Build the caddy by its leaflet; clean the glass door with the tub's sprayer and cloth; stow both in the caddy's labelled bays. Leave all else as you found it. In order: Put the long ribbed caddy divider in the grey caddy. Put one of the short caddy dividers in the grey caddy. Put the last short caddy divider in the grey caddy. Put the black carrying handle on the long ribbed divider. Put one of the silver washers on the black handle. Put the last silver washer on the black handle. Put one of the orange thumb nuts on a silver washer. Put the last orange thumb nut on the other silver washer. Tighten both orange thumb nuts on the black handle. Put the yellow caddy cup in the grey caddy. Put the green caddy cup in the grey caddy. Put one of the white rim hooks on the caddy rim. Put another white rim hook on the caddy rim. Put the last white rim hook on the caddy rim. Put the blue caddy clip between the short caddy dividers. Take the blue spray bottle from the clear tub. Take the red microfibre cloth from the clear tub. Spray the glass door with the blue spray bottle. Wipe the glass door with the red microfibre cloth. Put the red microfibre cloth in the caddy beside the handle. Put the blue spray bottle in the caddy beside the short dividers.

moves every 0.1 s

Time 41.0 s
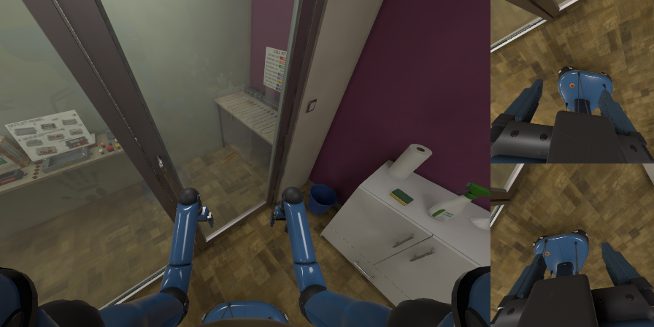C545 R546691341500600500600500501094e554657265 L449691339500600500600500501094e448657263

hold
R502502494 L498503495502503499500
R504507485501500500500 L495509486506507498500
R508512472502500500500 L493513473512512497500
R511516458502500500500 L491514459519518497500
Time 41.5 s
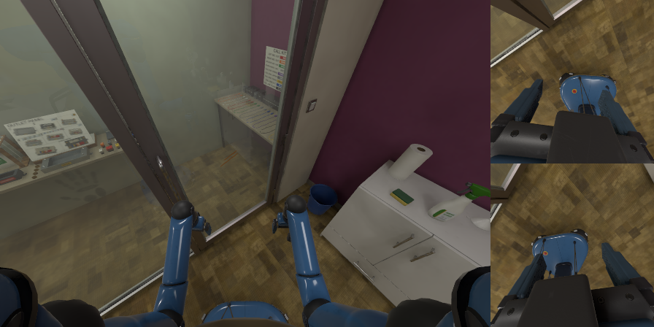C545 R548695332500600502600500501094e555658256 L446696330505599513599497487094e448658249

R513516448503500500500 L491506453522520499500
R513514444503500500500 L494495455522518501500
R511510448503500500500 L498490466518513502500
R509506456503500500500 L500491479512508503500
R506503467 L500495491506504502500
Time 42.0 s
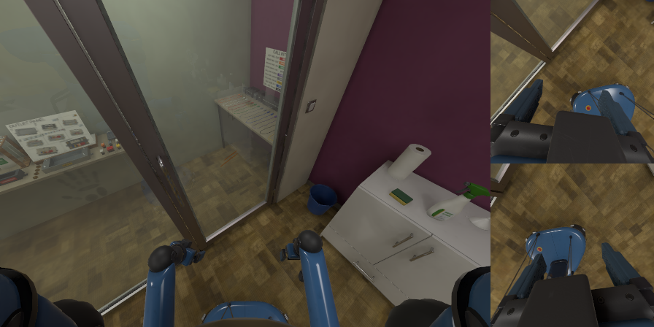C545 R554701306500600508600500501094e556656226 L444693313509590542592508462094e454653213

R503502479 L499499498
R501501489500500500500
R500500496
hold
hold
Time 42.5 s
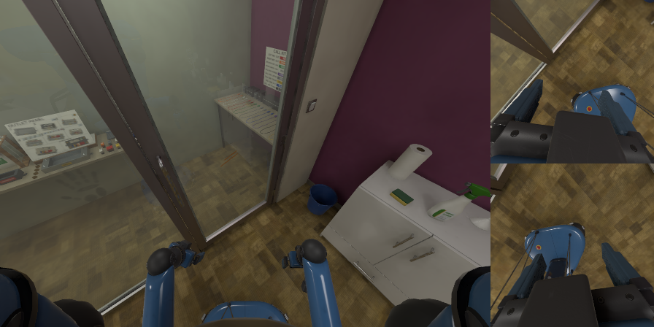C545 R555701301500600508600500501094e556654217 L444693312509590542592509462094e456652210

hold
B500500501
B500500505
L500500500 B500500511
B500500516
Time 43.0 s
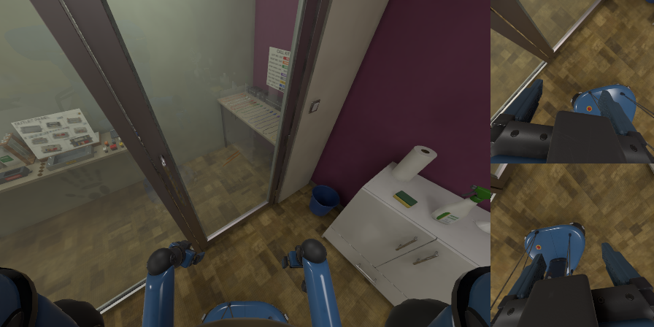C545 R555701301500600508600500501094e556654217 L444693312509590542592509462094e455652210

B500500521
B500500526
B500500531
B500500536
B500500541
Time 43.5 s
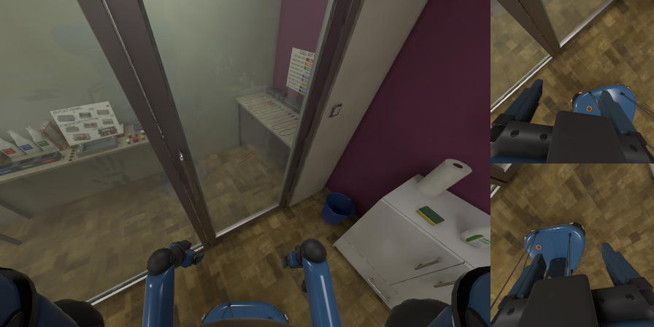C545 R555701301500600508600500501094e556654216 L444693312509590542592509462094e455652211

B500500545
B500500549
B500500554
B500500558
B500500562
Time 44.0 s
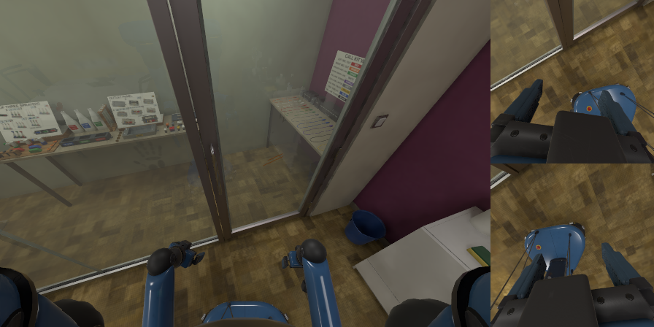C545 R555701301500600508600500501094e556654216 L444693312509590542592509462094e455652211

B500500565
B500500569
B500500571
B500500574
B500500577
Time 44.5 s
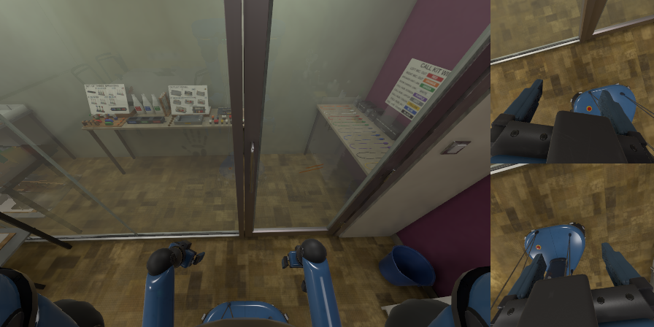C545 R555701301500600508600500501094e556654216 L444693312509590542592509462094e455652211

B500500579
B500500581
B500500582
B500500583
B500500584
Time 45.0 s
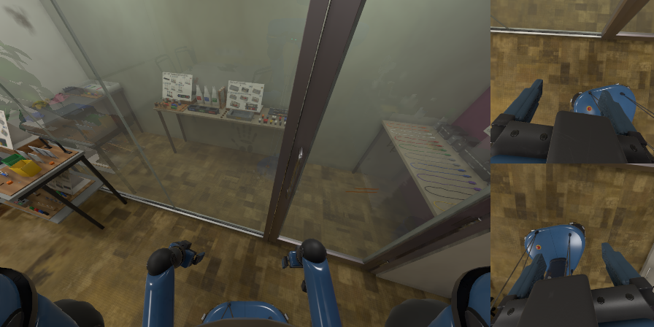C545 R555701301500600508600500501094e556654215 L444693312509590542592508462094e455652211

B500500585
B500500585
B500500586
B500500585
B500500583
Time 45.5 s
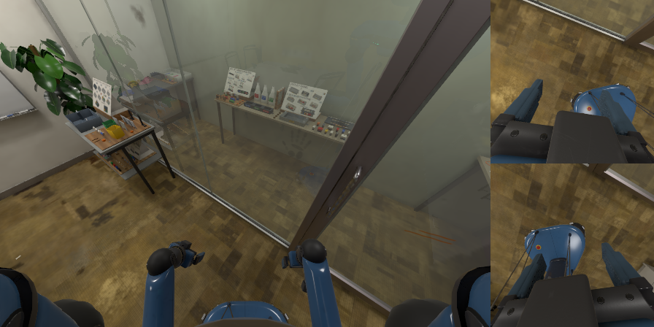C545 R555701301500600508600500501094e556654215 L444693312509590542592508462094e455652211

B500500582
B500500581
B500500580
B500500577
B500500575
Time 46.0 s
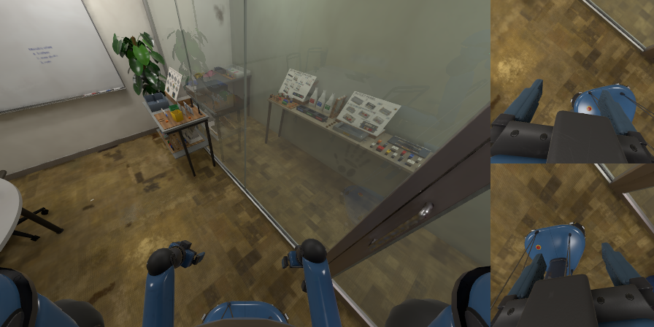C545 R555701301500600508600500501094e556654216 L444693312509590542592508462094e455652211

B500500572
B500500570
B500500567
B500500563
B500500559
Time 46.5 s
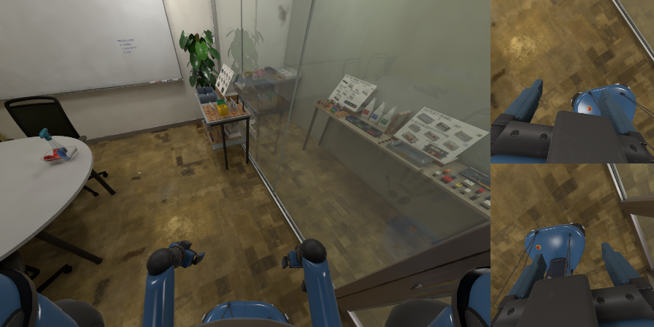C545 R555701301500600508600500501094e556654216 L444693312509590542592508462094e455652211

B500500556
B500500551
B500500547
B500500543
B500500538
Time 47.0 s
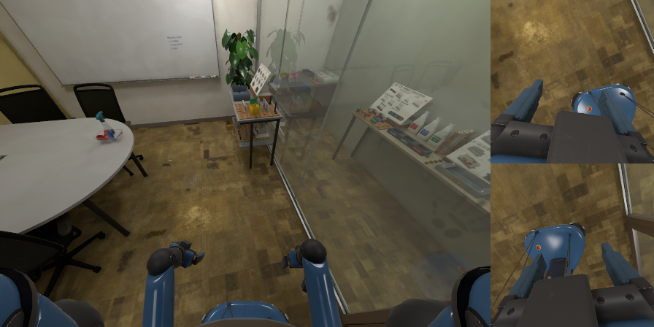C545 R555701301500600508600500501094e556654216 L444693312509590542592509462094e455652210

B500500533
B500500528
B500500523
B500500518
B500500513
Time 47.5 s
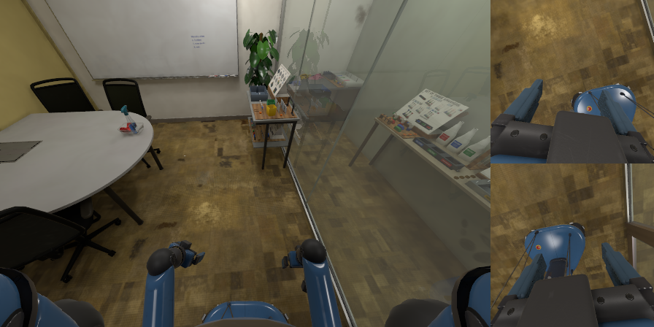C545 R555701301500600508600500501094e556654217 L444693312509590542592509462094e455652210

B500500507
hold
hold
hold
B501501499
B504503497
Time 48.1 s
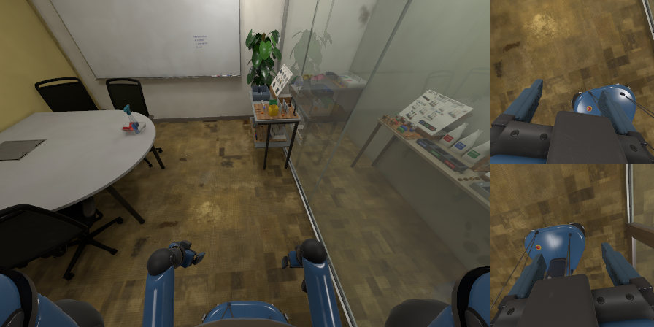C545 R555701301499600508600500501094e556654217 L444693312509590542592509462094e455652210

B508505495
B512508492
B516511489
B519513487
B523515485
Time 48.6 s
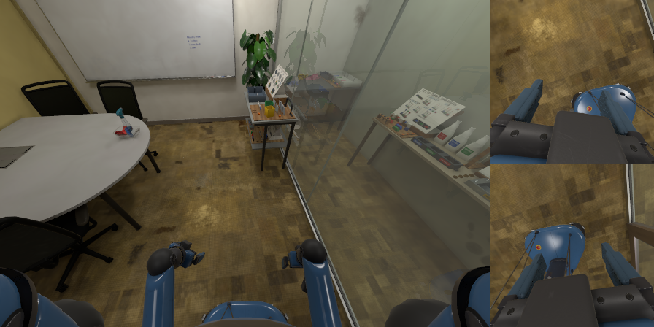C545 R555701301500600508600500501094e557654216 L444693312509590542592509462094e456652208

B526517483
B529519480
B532521478
B535523477
B537524475
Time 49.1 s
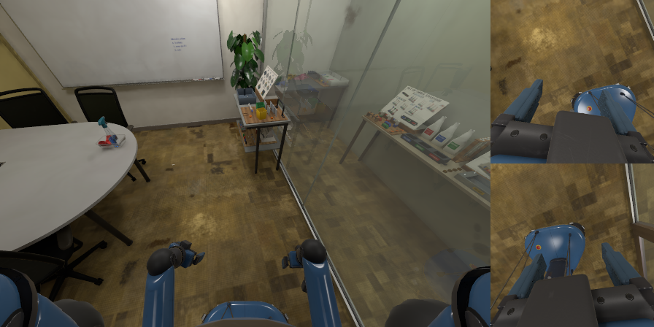C545 R555701301499600508600500501094e557654216 L444693312509590542592509462094e457652208

B539526473
B542527472
B543528471
B544528470
B546530470
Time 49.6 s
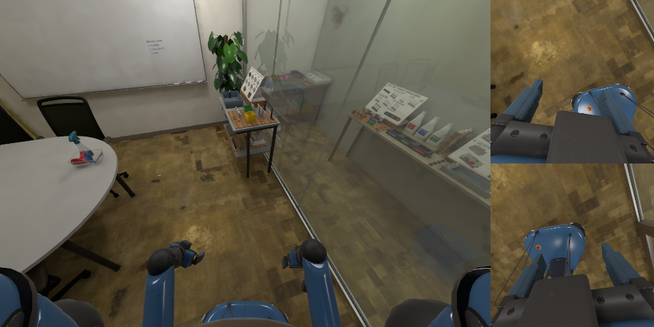C545 R555701301500600508600500501094e558654216 L444693312509590542592509462094e457652207

B546530469
B546530469
B547530469
B547530469
B546529469
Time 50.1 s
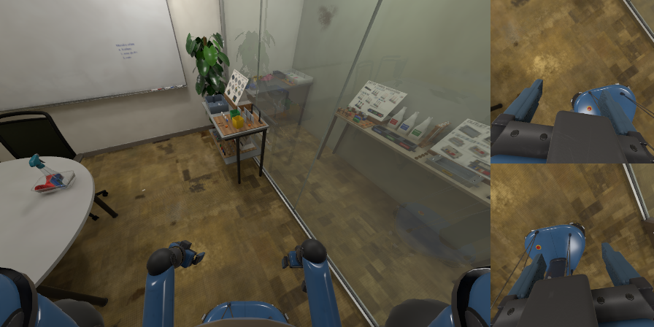C545 R555701301500600508600500501094e558654215 L444693312509590542592508462094e458652207

B545529470
B544528470
B542527471
B540526473
B538525475
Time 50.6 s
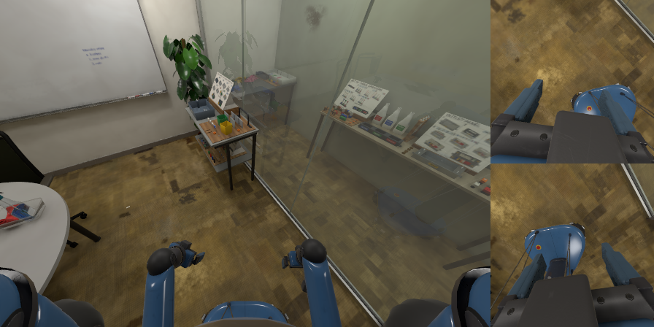C545 R555701301500600508600500501094e558654215 L444693312509590542592508462094e457652207

B536524476
B533522477
B530520479
B527518482
B524516484
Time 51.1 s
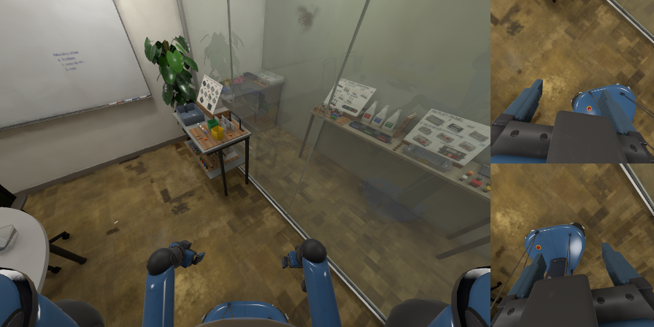C545 R555701301500600508600500501094e557654216 L444693312509590542592508462094e457652208

B520513486
B516511489
B513509491
B510507493
B506504496
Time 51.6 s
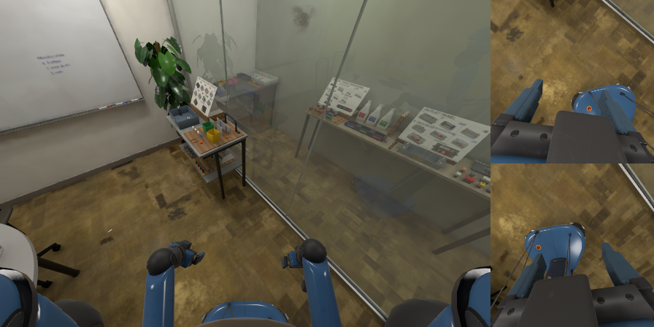C545 R555701301500600508600500501094e557654217 L444693312509590542592508462094e456652209

hold
B502504499
B505509497
B509516494
B513522492
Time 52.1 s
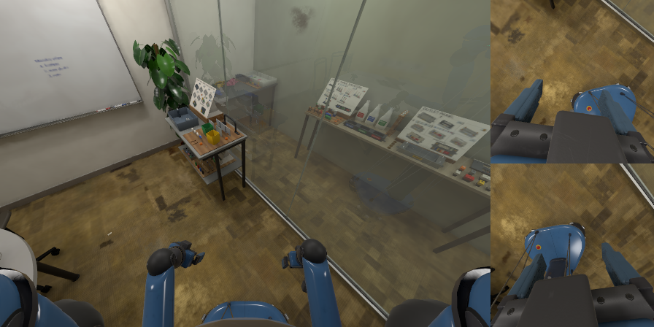C545 R554701301499600508600501501094e556654218 L443693313508590542592509462094e455652210

B517529490
B521535488
B524540486
B526543484
B528547482
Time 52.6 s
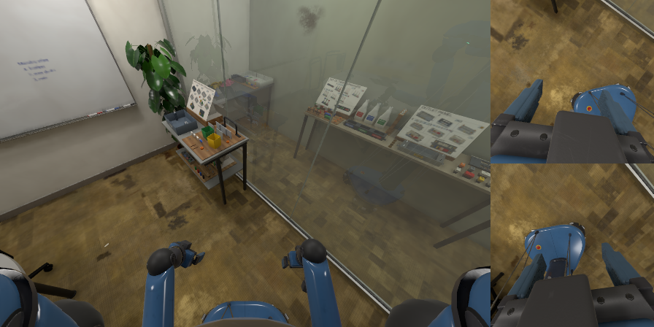C545 R555701301499600508600500501094e559654216 L444693312509590542592509462094e458652208

B530551481
B533555481
B535558480
B535559479
B536560478
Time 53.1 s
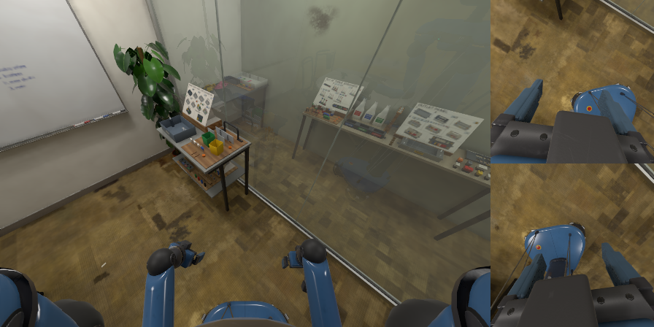C545 R555701301500600508600500501094e560654216 L444693312509590542592508462094e459652207

B537560478
B537560478
B536560478
B534558479
B533556480
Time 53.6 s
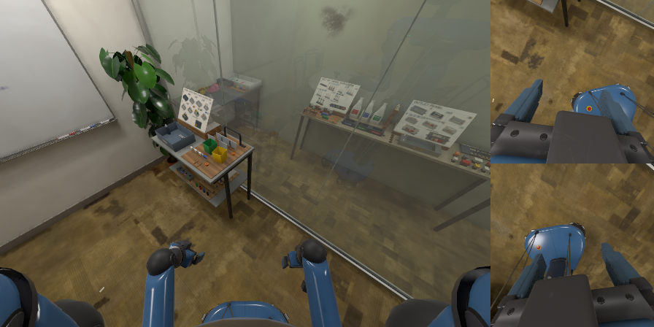C545 R555701301500600508600500501094e560654216 L444693312509590542592508462094e459652207

B532553481
B530549482
B527545483
B524541485
B521536487
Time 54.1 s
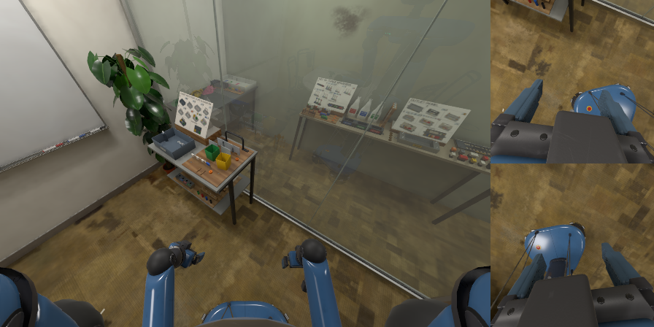C545 R555701301500600508600500501094e559654216 L444693312509590542592508462094e458652208

B518530489
B514524491
B510518494
B507512496
B504506498
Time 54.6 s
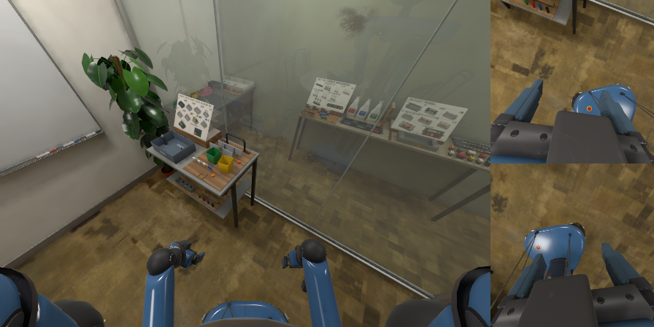C545 R555701301500600508600500501094e557654217 L444693312509590542592508462094e456652209

B502503499
B502505499
B504509498
B506514498
B509518497
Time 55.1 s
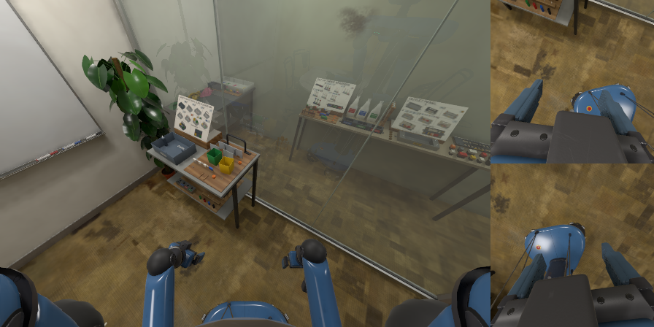C545 R555701301499600508600501501094e556654217 L444693312509590542592509462094e455652210

B511522496
B513526496
B515530495
B517534494
B518537493
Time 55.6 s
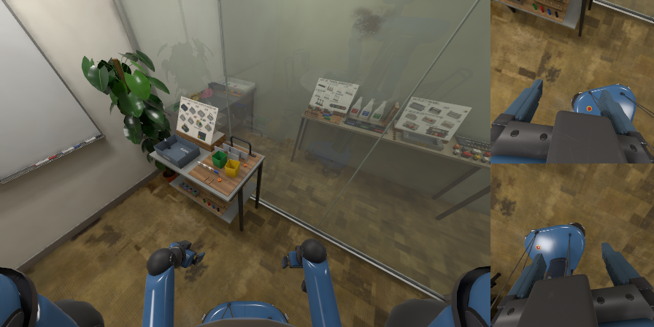C545 R555701301499600508600501501094e557654217 L444693312509590542592509462094e457652209

B520541493
B522545492
B524548492
B525551491
B526553491
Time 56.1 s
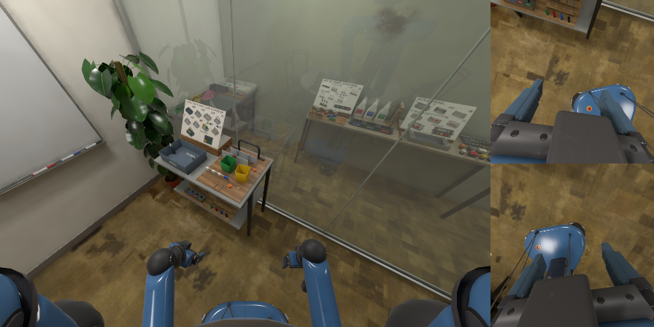C545 R555701301499600508600500501094e559654216 L444693312509590542592509462094e458652208

B528556490
B529558490
B530560490
B531561489
B532563489
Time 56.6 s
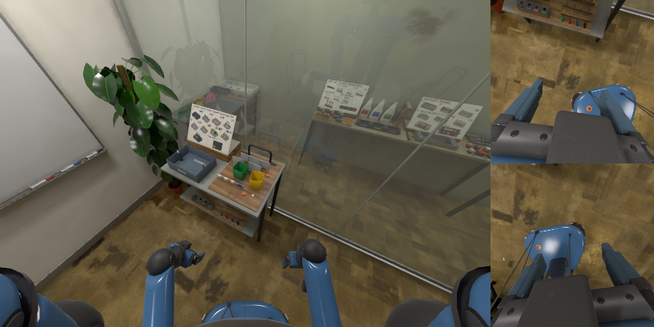C545 R555701301500600508600500501094e560654216 L444693312509590542592509462094e459652208

B532565489
B532565489
B533566488
B533566488
B533566488
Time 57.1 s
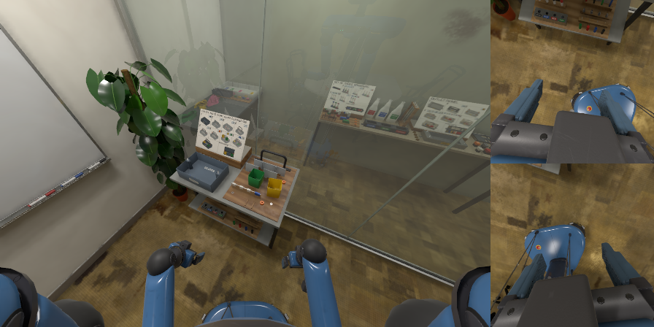C545 R555701301500600508600500501094e560654216 L444693312509590542592509462094e459652208

B533566489
B532565489
B532564489
B531563489
B531563489
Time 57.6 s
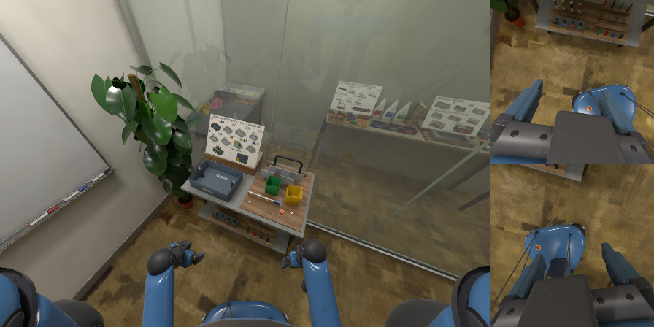C545 R555701301500600508600500501094e560654216 L444693312509590542592509462094e459652208

B530561489
B529558490
B528556490
B527554490
B526551491
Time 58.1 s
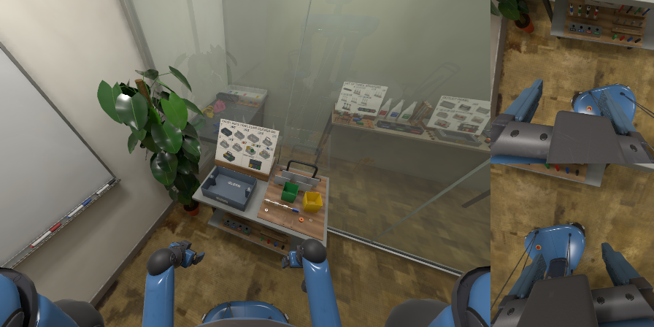C545 R555701301500600508600500501094e559654216 L444693312509590542592508462094e459652208

B524548492
B522545492
B520542493
B519539493
B518535494
